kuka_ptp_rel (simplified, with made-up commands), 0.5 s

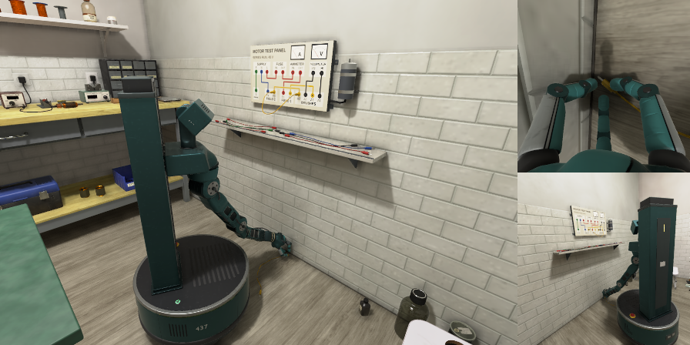R joints -33 28 27 -109 -34 -55, 582 205 35, 51 -1 -86, -86 2 -51, 24, tips 0 -20 152, 17 10 152, -17 10 153. Torso joints 27. Base. Camera -29 -1054 1133, 30 88 -37, 95 -32 1

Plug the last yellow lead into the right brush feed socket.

PTP_REL {A1 -0.02, A2 -1.00, A3 2.57, A4 2.23, A5 0.47, A6 -2.68}
SET_torso({t1 -19.1})
